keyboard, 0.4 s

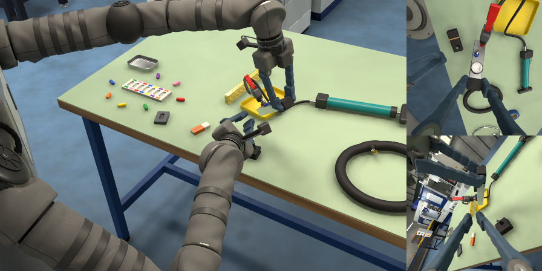R 47 772 1011, 26 26 93, 60 71 -37, 10. L 150 732 1036, 19 98 -4, 76 -12 64, 31. Camera 915, -5 63 78, 100 8 0

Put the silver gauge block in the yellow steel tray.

R> d4 s10 x10 L> a16 f18 w50 i11 e20 j2 x30
